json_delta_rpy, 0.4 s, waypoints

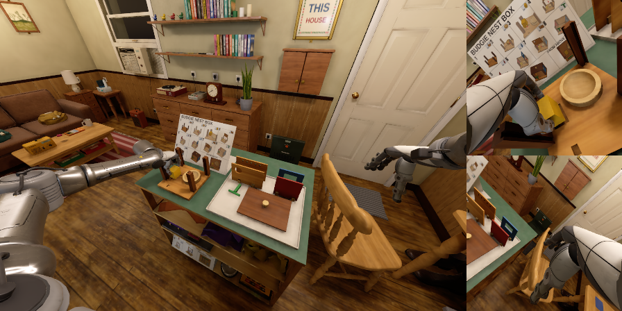R 535 -343 346, 0 0 -100, 100 0 0, 104, tips 9 -10 133, 25 112 135, 7 113 135, -11 113 131. L 718 474 77, 3 4 -100, -97 25 -2, 30, tips 13 -17 134, 16 -77 135, 7 -49 68, -11 -47 60. Base. Head 11 37. Camera 141 17 678, 78 16 -61, 20 -98 0

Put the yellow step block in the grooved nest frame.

{"right": {"position": {"x": -0.1, "y": 0.2, "z": 0.1}, "rotation": {"roll": 0.0, "pitch": -0.1, "yaw": 0.0}}, "left": {"position": {"x": -0.6, "y": -2.0, "z": -14.2}, "grip": 0.14, "thumb": {"thumb_x": -1.0, "thumb_y": -18.0, "thumb_z": -3.0}, "index": {"index_x": 1.9, "index_y": 16.6, "index_z": -4.1}, "middle": {"middle_x": 0.0, "middle_y": 0.8, "middle_z": 0.6}, "ring": {"ring_x": 0.0, "ring_y": 0.6, "ring_z": -0.1}}, "base": {"forward": 0.0, "left": 0.1, "turn_left": 0.0}, "head": {"pan": -0.1, "tilt": 0.1}}
